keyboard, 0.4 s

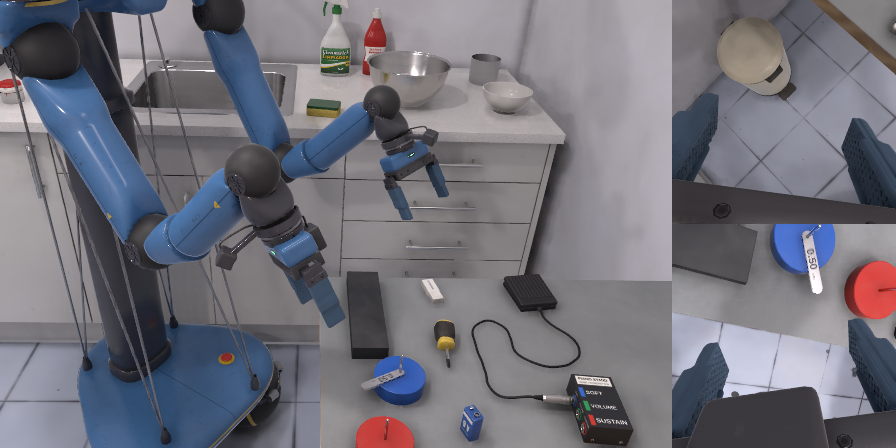R -5 556 679, 42 90 -13, 40 -31 -86, 94. L 206 599 1072, 45 85 -27, -78 22 -59, 94. Camera 1545, 2 52 85, 100 -4 0

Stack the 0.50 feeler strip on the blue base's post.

R> a6 w3 k2 l1
